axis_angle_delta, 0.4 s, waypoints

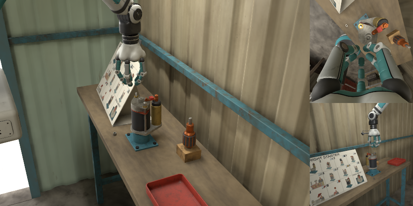R 591 208 279, 0 0 -100, -10 -100 0, 26, tips 0 -21 146, 20 -7 146, 12 17 146, -12 17 146, -20 -7 146. Camera 132 -825 757, 42 78 -45, 88 -47 0

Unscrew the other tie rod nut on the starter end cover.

position: 2.8 -5.0 -5.6; rotation: -0.01 0.01 -1.00 36.5; gripper: 2.6; thumb: 0.0 0.0 0.0; index: 0.0 0.0 0.0; middle: 0.0 0.1 0.0; ring: 0.0 0.1 0.0; little: 0.0 0.0 0.0
